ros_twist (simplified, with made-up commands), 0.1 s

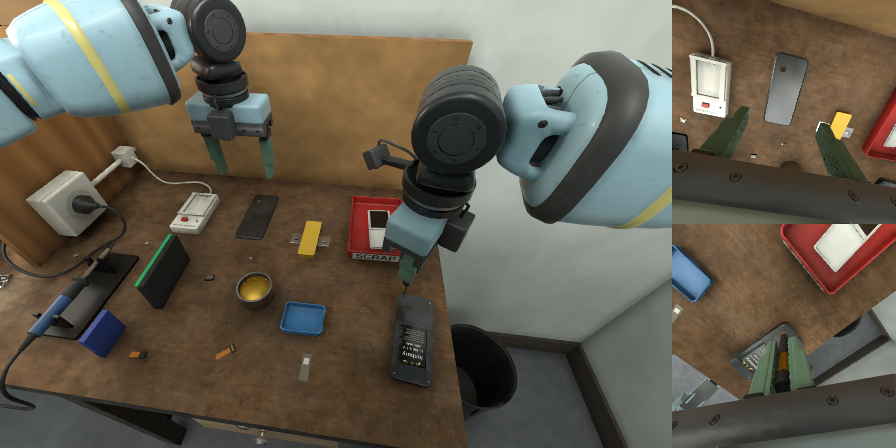R 485 -56 88, 0 1 -100, 88 -48 -1, 12. L 641 226 117, -1 -1 -100, 1 -100 0, 76. Base. Head 8 45. Camera 236 11 410, 70 10 -71, 14 -99 0

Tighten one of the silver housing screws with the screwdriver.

right_twist: {linear: {x: -0.001, y: 0.005, z: -0.030}, angular: {x: 0.00, y: 0.00, z: 0.00}}
right_gripper: {position: 0.000}
left_twist: {linear: {x: 0.000, y: 0.000, z: 0.000}, angular: {x: 0.00, y: 0.00, z: 0.00}}
left_gripper: {position: 0.076}
cmd_vel: {linear: {x: 0.000, y: 0.000}, angular: {z: 0.00}}
head: {pan: 0.00, tilt: 0.00}
